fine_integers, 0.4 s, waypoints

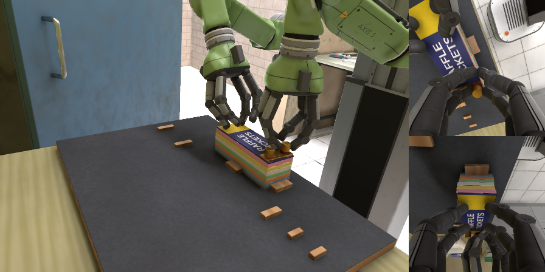R 470 8 999, -3 51 -86, -100 -6 0, 24, tips 18 -20 147, 18 20 147, -18 20 147, -18 -20 147. L 446 109 995, 0 0 -100, -91 41 0, 0, tips 18 6 146, 18 -7 146, -18 -13 147, -18 15 147. Base. Camera 838 465 1235, -48 -76 -43, -86 51 6
46984,821,99891,-19800,18675,5413,2385,1835,-1990,14703,1842,1995,14664,-1842,1954,14653,-1842,-1958,14652,44565,10865,99523,-16994,26397,-39,0,1830,591,14597,1842,-713,14618,-1842,-1320,14692,-1842,1501,14677,0,0,0

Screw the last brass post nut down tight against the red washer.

46934,805,99256,-19817,18685,5438,2907,1839,-2094,14750,1842,2362,14850,-1842,1978,14702,-1842,-1981,14701,43587,12221,99480,-3318,31245,-67,0,1829,397,14553,1842,-314,14466,-1842,-731,14488,-1842,933,14488,9,7,2
